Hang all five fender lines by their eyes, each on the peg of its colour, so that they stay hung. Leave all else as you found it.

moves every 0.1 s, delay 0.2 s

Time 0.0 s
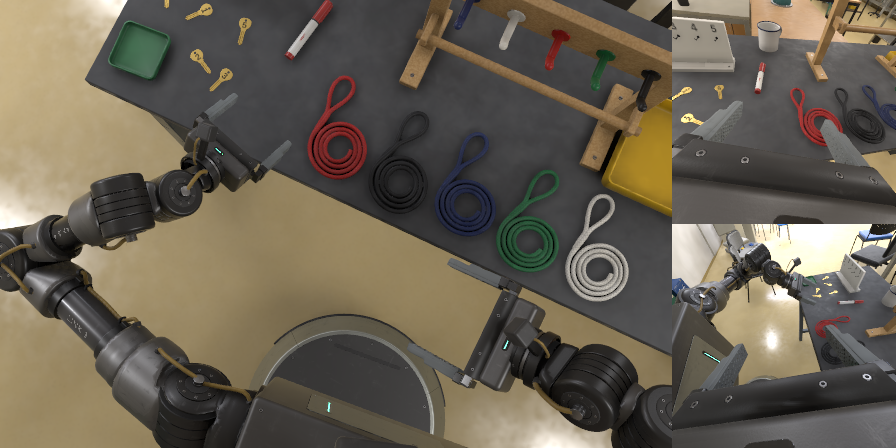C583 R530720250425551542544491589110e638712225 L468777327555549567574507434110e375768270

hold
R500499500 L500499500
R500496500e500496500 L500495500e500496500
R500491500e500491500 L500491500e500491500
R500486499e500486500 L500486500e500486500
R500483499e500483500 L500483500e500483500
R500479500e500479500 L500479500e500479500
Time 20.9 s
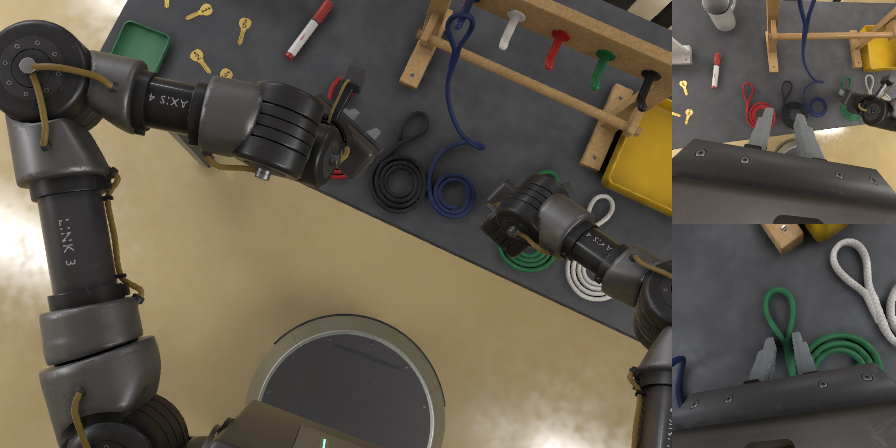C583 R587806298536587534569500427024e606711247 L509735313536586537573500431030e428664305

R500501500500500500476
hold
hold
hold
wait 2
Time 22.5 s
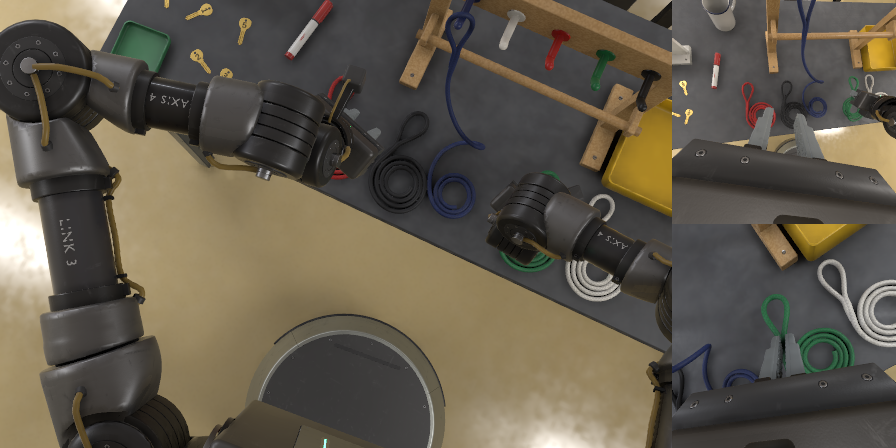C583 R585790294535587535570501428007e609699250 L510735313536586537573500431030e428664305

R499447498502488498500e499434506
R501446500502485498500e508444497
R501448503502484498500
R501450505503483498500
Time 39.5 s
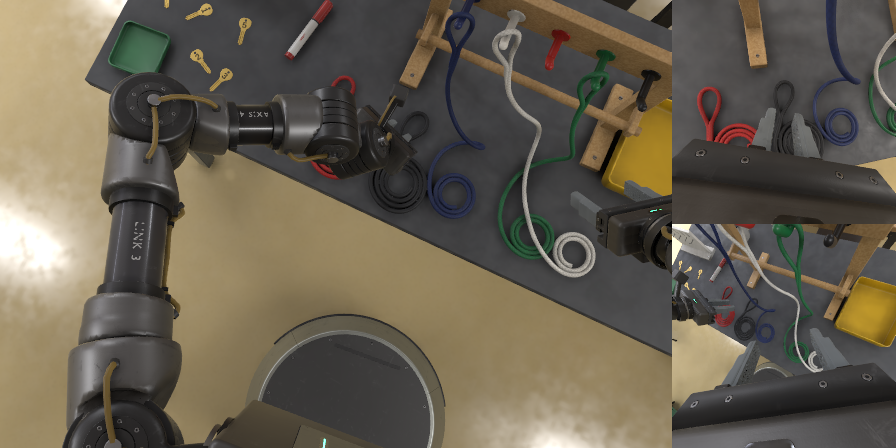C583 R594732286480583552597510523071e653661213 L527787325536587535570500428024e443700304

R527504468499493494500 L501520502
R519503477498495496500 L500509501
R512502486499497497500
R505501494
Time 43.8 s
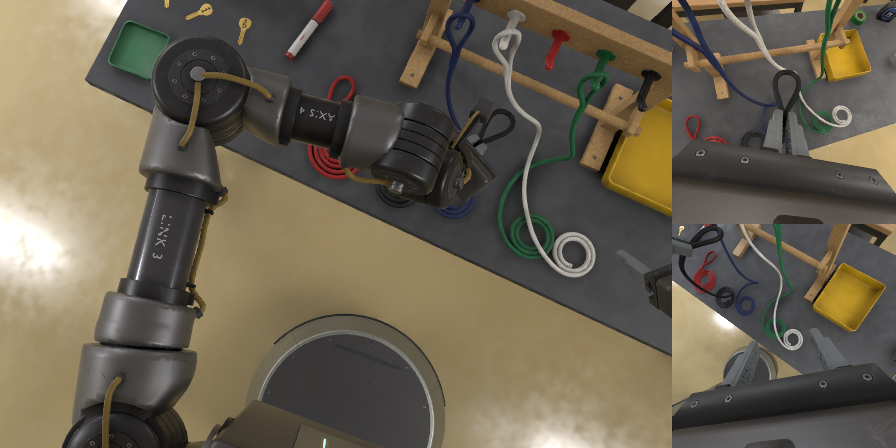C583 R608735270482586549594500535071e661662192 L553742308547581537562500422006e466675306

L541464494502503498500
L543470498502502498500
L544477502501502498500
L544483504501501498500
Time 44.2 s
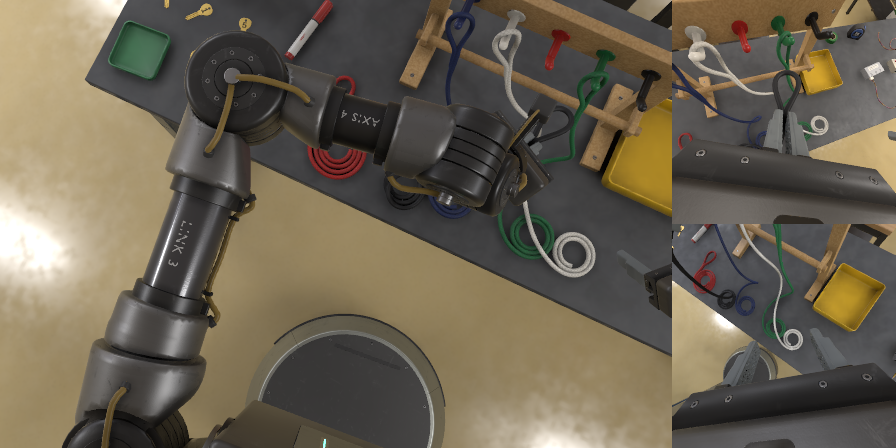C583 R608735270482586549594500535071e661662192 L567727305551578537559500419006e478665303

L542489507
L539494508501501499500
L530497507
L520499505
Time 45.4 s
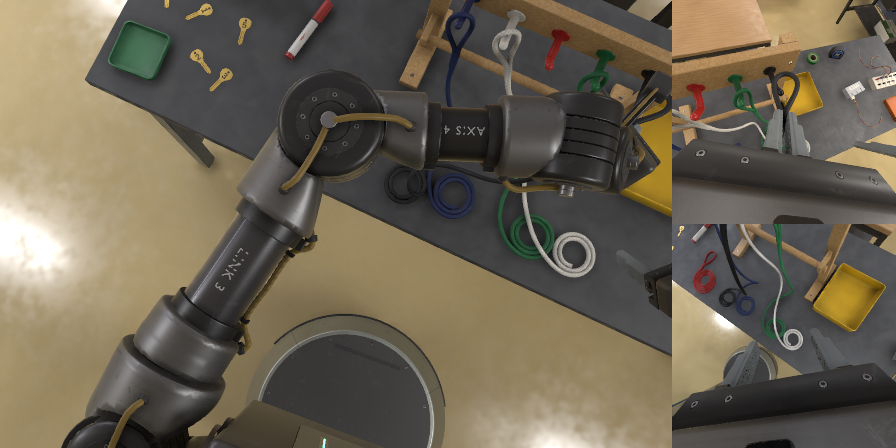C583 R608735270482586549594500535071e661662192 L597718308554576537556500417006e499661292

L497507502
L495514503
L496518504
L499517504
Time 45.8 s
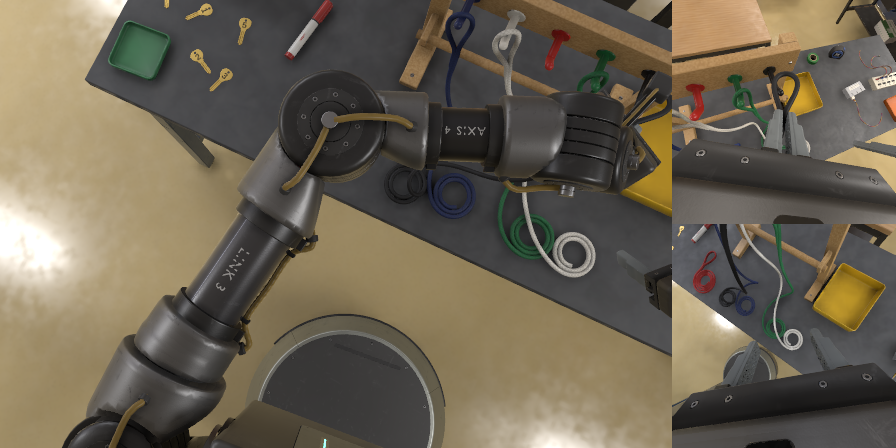C583 R608735270482586549594500535071e661662192 L597718308554576537556500417006e499662292

L502517505
L503516505
L503514505
L502512505500500500524
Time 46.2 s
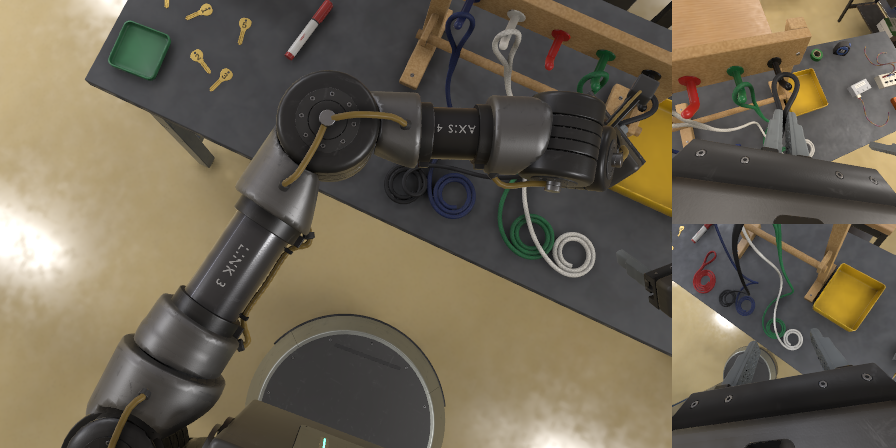C583 R608735270482586549594500535071e661662192 L596726310553576537556500417006e498667293

L501507504
hold
hold
hold
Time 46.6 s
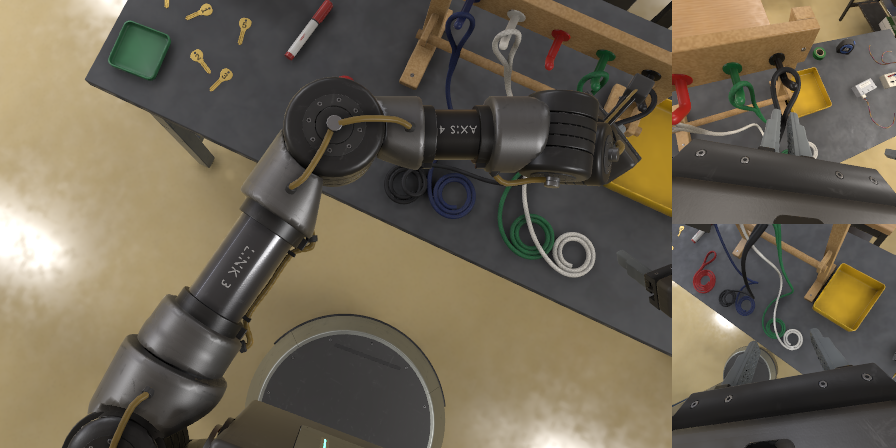C583 R608735270482586549594500535071e661662192 L597731312553576537556500417018e499670293

L500500500
hold
hold
hold
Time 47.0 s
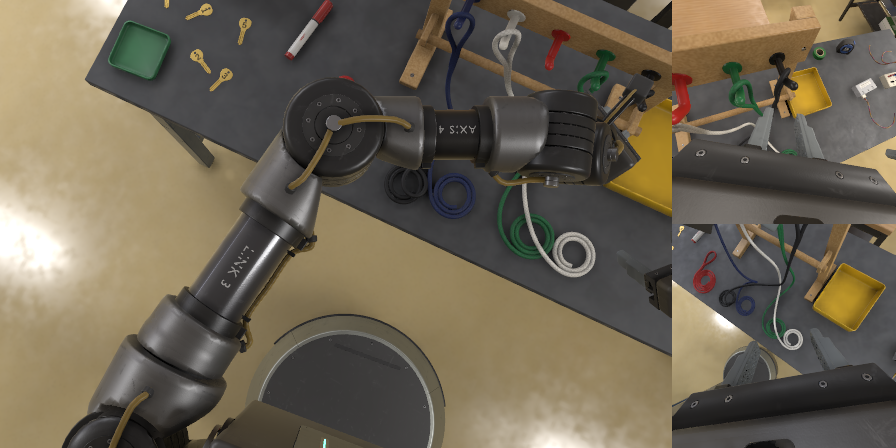C583 R608735270482586549594500535071e661662192 L597731312553576537556500417030e499670293

hold
hold
hold
hold
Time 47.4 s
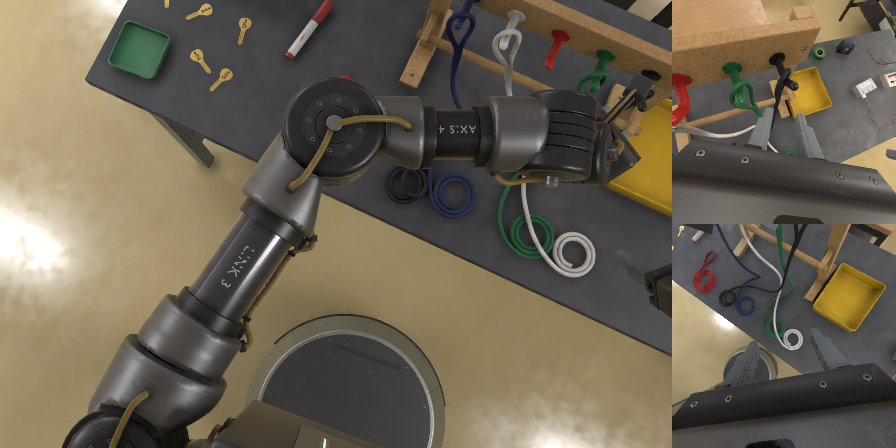C583 R608735270482586549594500535071e661662192 L597731312553576537556500417030e499670293

hold
hold
hold
hold
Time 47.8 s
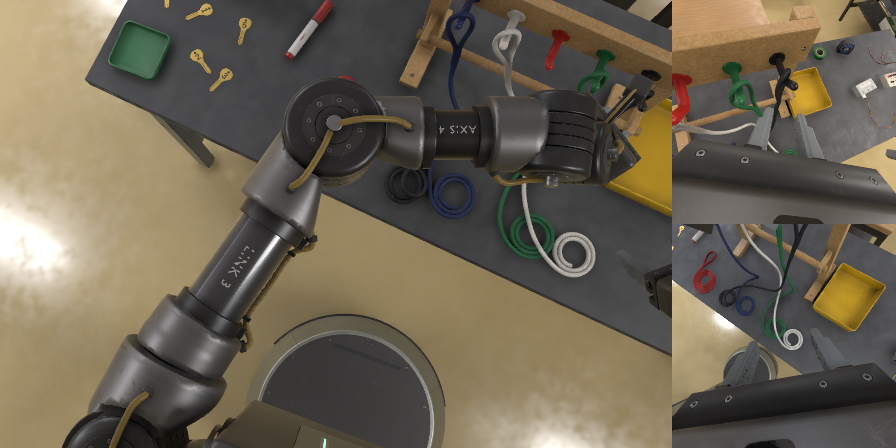C583 R608735270482586549594500535071e661662192 L597731312553576537556500417030e499670293

hold
hold
hold
hold
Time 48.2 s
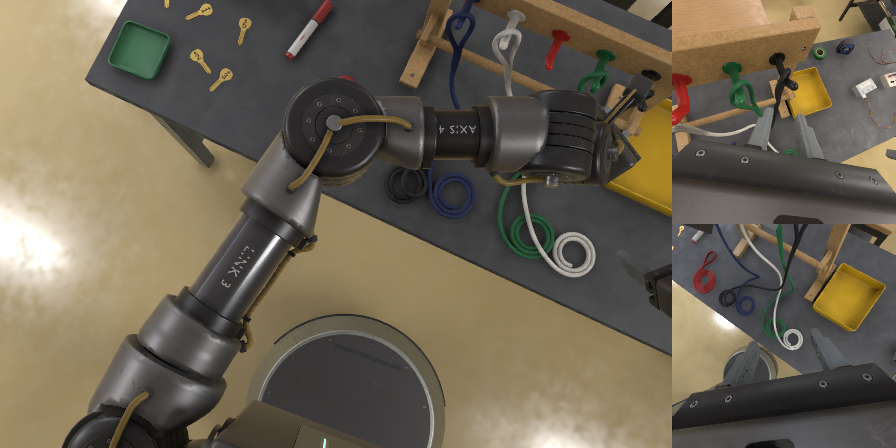C583 R608735270482586549594500535071e661662192 L597731312553576537556500417030e499670293

hold
L492499495
L483499490e486495508
L472499485500499500500
L463500485500498500494
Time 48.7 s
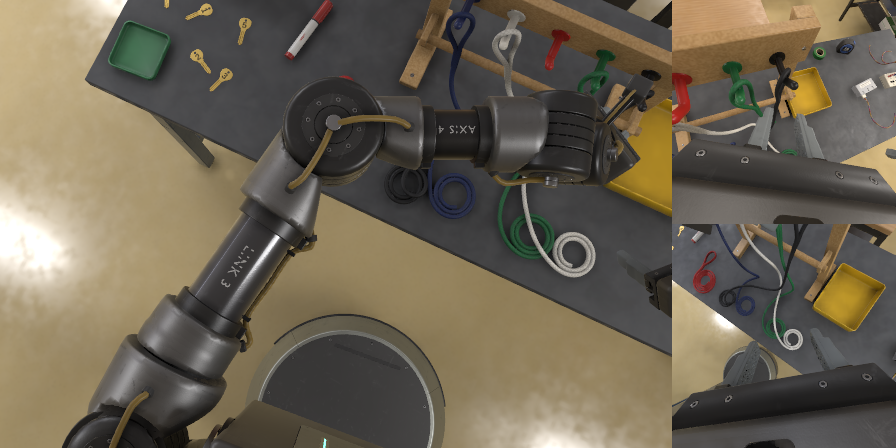C583 R608735270482586549594500535071e661662192 L596731311553576537556500417030e498670293

L456504490499498501500
L451508499498496501500
L449513508498495502500
L448516515498494502500
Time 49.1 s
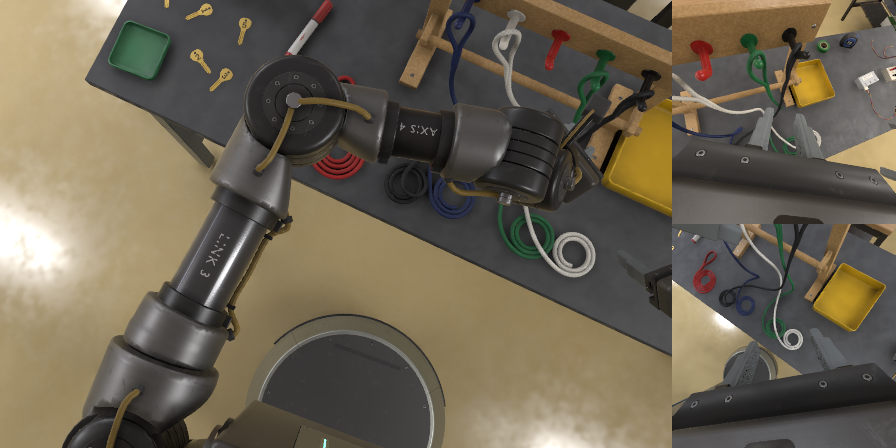C583 R608735270482586549594500535071e661662192 L582731306553576538558500419024e488669299

L449517518498494503500
L449517518497493502500
L450517518497493502500
L449517518498493502500
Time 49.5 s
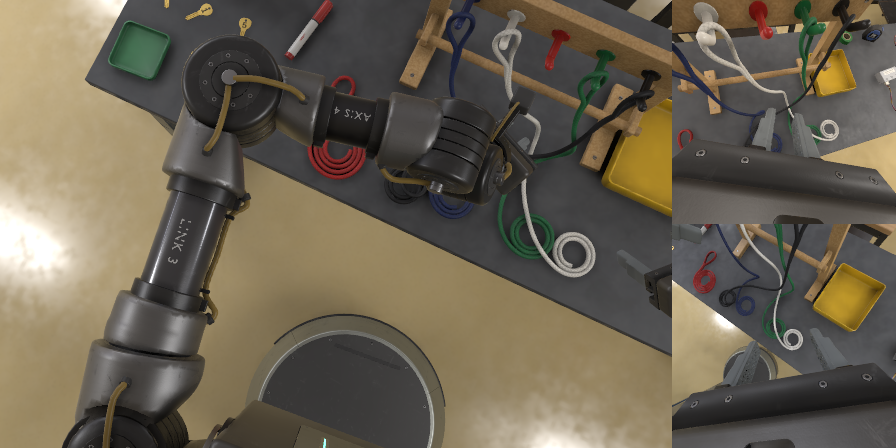C583 R608735270482586549594500535071e661662192 L561737311548578540564500423024e471672305

L450516518498494502500
L449516518498494503500e458505502
L449517518498494503500e458504500
L450516518498493502500
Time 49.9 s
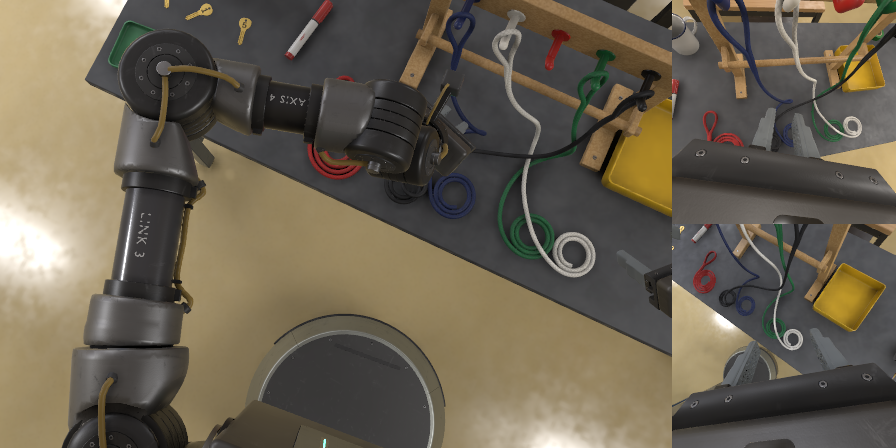C583 R608735270482586549594500535071e661662192 L540744319542581541571499430024e454676308

L450517517498493502500
L450517517498494502500
L451520517498494502500
L453524518498494502500
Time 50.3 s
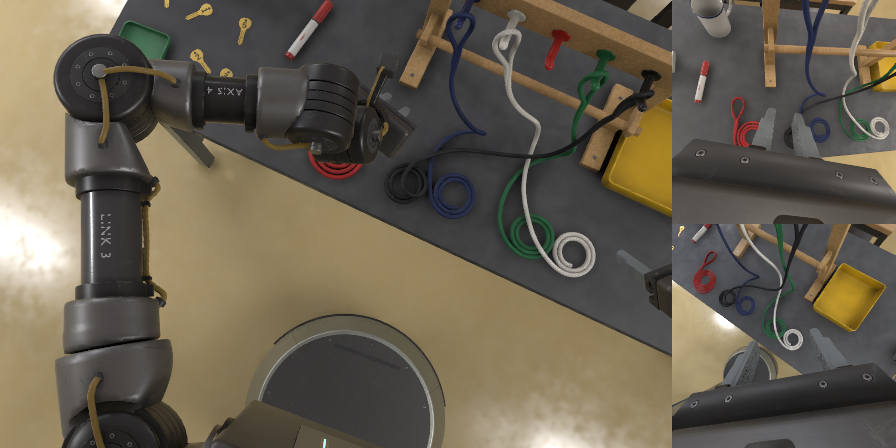C583 R608735270482586549594500535071e661662192 L520751326535583543578499437024e436679307

L460531517498495502500
L467537516499495501500
L477543514499496501500e487520493
L486546512
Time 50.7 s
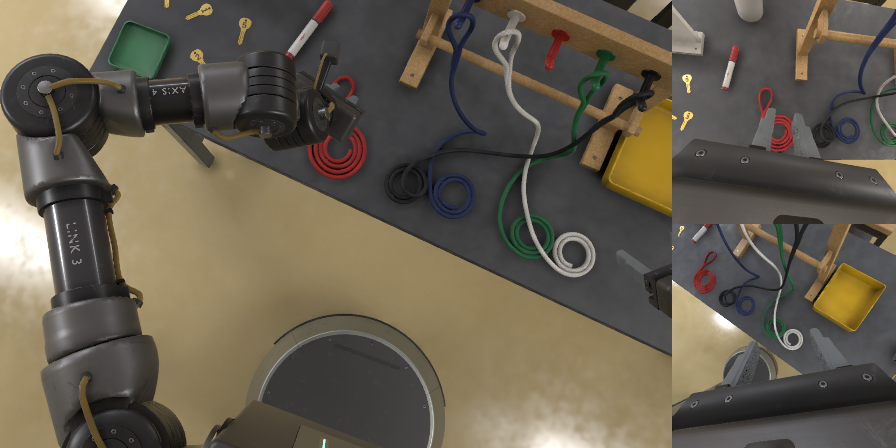C583 R608735270482586549594500535071e661662192 L501761333529586543582500443024e421684303

L495547510
L499549508
L502546507
L503541505
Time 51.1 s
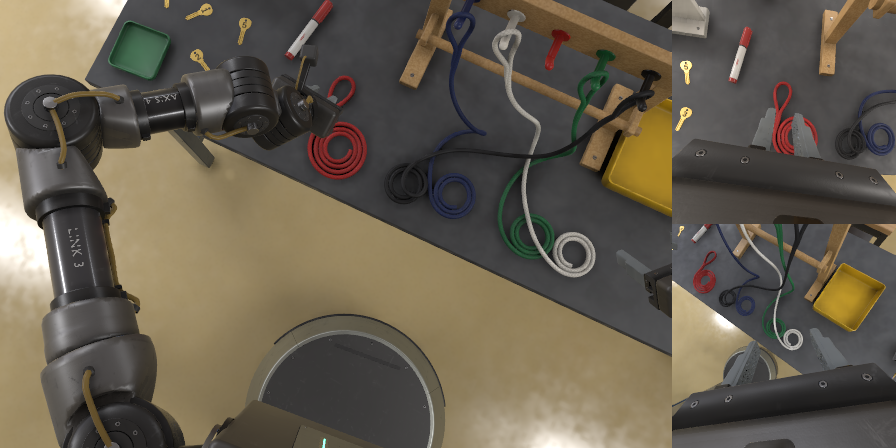C583 R608735270482586549594500535071e661662192 L494779339527586542584500446024e418694300

L503530503
L503520502
L502509501
L501503500
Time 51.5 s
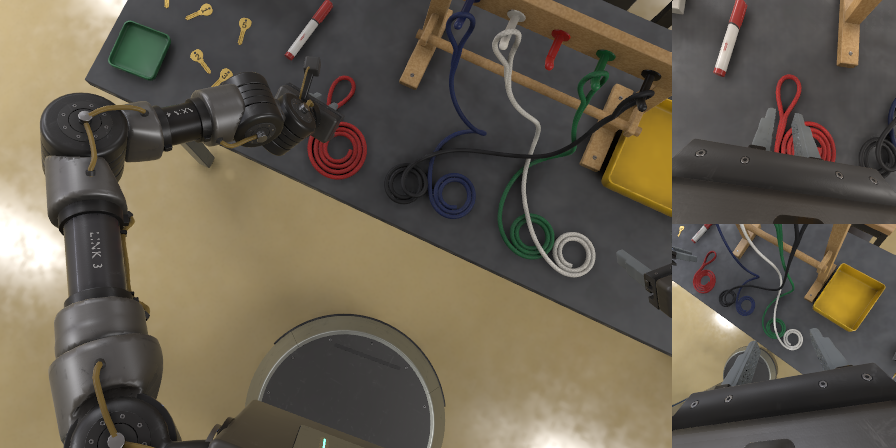C583 R608735270482586549594500535071e661662192 L494797341527586542584500446024e422704299

hold
hold
hold
L501506500
L502512500
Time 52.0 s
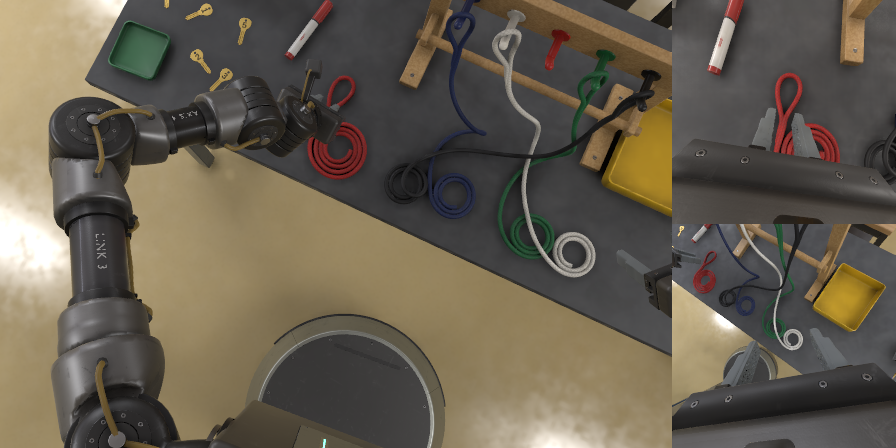C583 R608735270482586549594500535071e661662192 L495799341527586543584500446024e423706298

L501515500
L501513500
L500512500
L500509500
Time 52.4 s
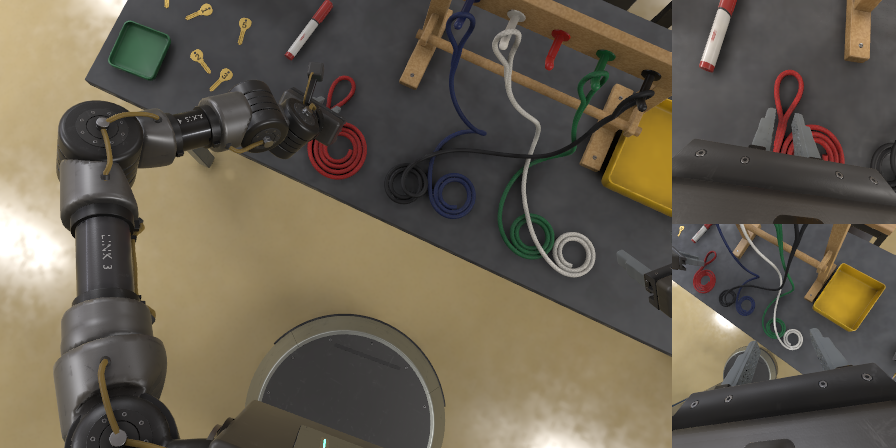C583 R608735270482586549594500535071e661662192 L496803342527586543584500446024e424708298

L500505500
hold
hold
L500500500500500500476
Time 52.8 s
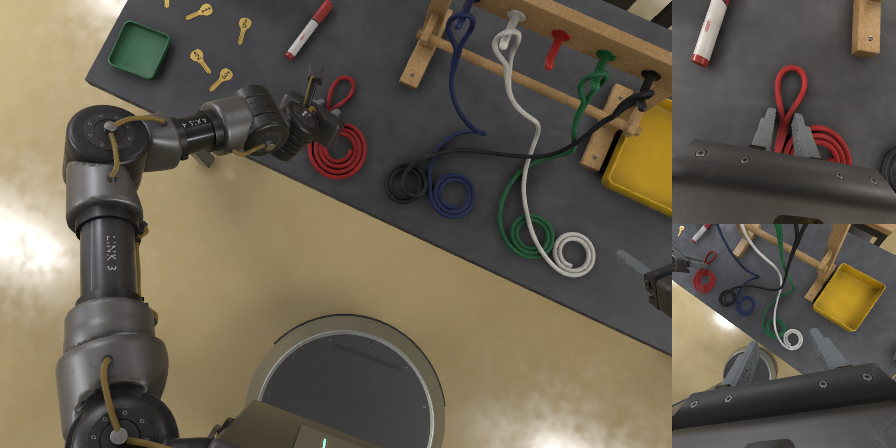C583 R608735270482586549594500535071e661662192 L496807341527586543584500446024e426711297

hold
hold
hold
hold
hold
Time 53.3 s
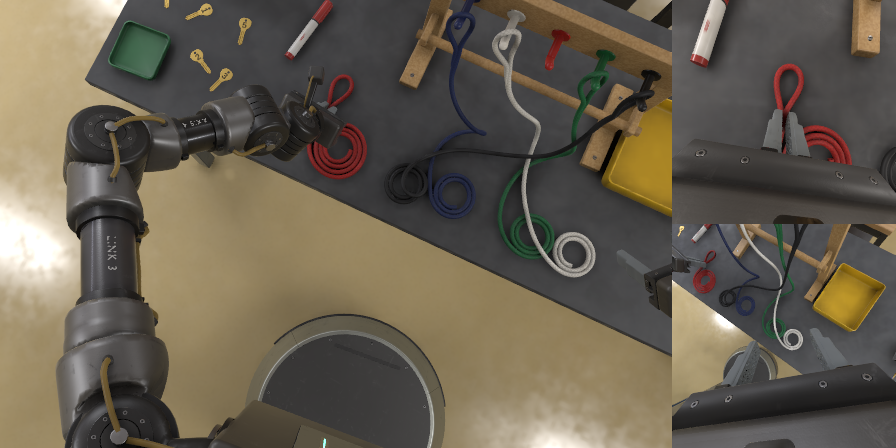C583 R608735270482586549594500535071e661662192 L496807342527586543584500446006e426711297

L500491497
L500481494
L500468490e490478506
L500459487e488474506
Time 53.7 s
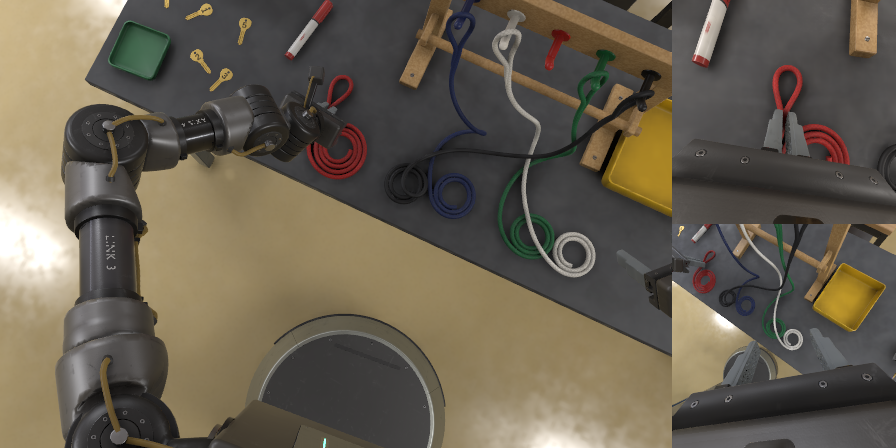C583 R608735270482586549594500535071e661662192 L496805341527586543584500446006e425710297

L503453485
L505452485
L510451486500502500500
L515452486500503499500
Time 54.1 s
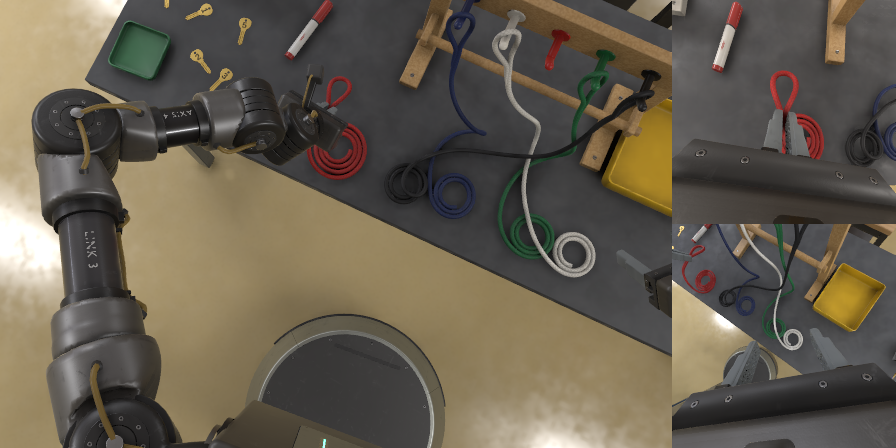C583 R608735270482586549594500535071e661662192 L496788335527586543584500446006e420701299

L522453487501504499500
L527453487502505498500
L531454488503506498500e521473510
L534455488503507498500
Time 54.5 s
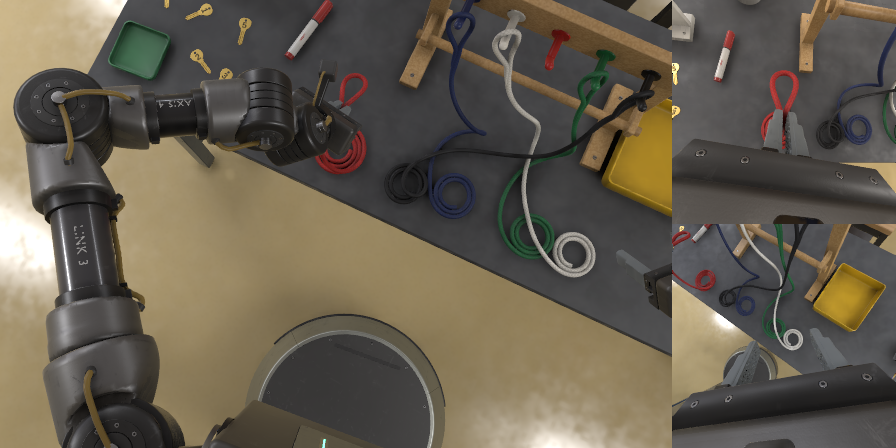C583 R608735270482586549594500535071e661662192 L503768330531585543582500442006e421691302

L535455488502507498500
L535455488502507497500
L534456489503507497500
L534456488503507497500
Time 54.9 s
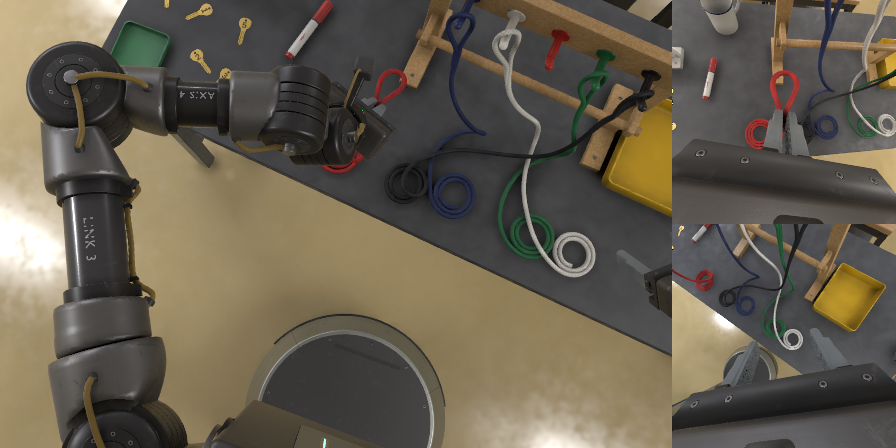C583 R608735270482586549594500535071e661662192 L517749325537582543576499435006e430680306

L536457490503506498500
L538460491502506498500
L542465494502505498500e532474499
L544470498502505498500e535479498
